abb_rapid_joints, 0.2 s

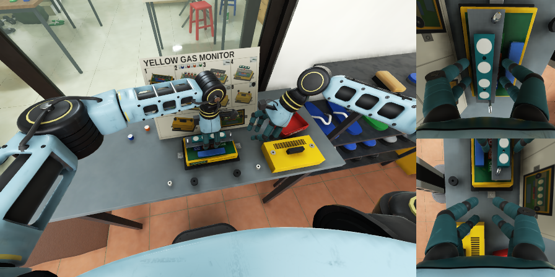R joints 61 79 -67 117 105 -72 34, 405 -239 107, 0 45 -89, 100 0 0, 23, tips 19 -20 131, 19 19 131, -19 20 131, -19 -19 131. L joints 84 0 -94 76 -95 85 -104, 443 -80 67, -1 0 -100, -100 1 1, 54, tips 19 35 131, 19 -35 131, -19 -35 131, -19 35 131. Torso joints 682. Base. Head -11 56. Camera 123 -15 550, 55 -11 -83, -19 -98 0
T_ROB_R: MoveAbsJ [61.0,78.8,-67.1,117.3,104.6,-71.7,33.6], vmax, fine, tool0;
T_ROB_R: g_MoveTo 22.6;
T_ROB_R: Set_thumb [18.7,-19.5,131.1];
T_ROB_R: Set_index [18.6,19.3,131.3];
T_ROB_R: Set_middle [-18.6,19.6,131.2];
T_ROB_R: Set_ring [-18.6,-19.4,131.0];
T_ROB_L: MoveAbsJ [83.9,0.0,-94.0,75.7,-94.8,84.8,-104.1], vmax, fine, tool0;
T_ROB_L: g_MoveTo 53.8;
T_ROB_L: Set_thumb [18.7,34.9,131.2];
T_ROB_L: Set_index [18.6,-35.1,131.1];
T_ROB_L: Set_middle [-18.6,-35.1,130.6];
T_ROB_L: Set_ring [-18.6,34.8,131.4];
Set_torso [682.0];
Set_base [0.0,0.0,0.0];
Set_head [-10.9,56.0];

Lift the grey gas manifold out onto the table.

T_ROB_R: MoveAbsJ [61.1,78.9,-67.0,117.2,104.7,-71.7,33.5], vmax, fine, tool0;
T_ROB_R: Set_index [18.6,19.4,131.2];
T_ROB_R: Set_middle [-18.6,19.6,130.6];
T_ROB_R: Set_ring [-18.6,-19.5,130.4];
T_ROB_L: MoveAbsJ [83.7,0.1,-94.1,75.9,-95.1,84.4,-104.0], vmax, fine, tool0;
T_ROB_L: g_MoveTo 54.3;
T_ROB_L: Set_thumb [18.7,34.7,131.1];
T_ROB_L: Set_index [18.6,-35.4,131.1];
T_ROB_L: Set_middle [-18.6,-35.4,130.6];
T_ROB_L: Set_ring [-18.6,34.8,131.5];
Set_base [0.1,-0.1,0.0];
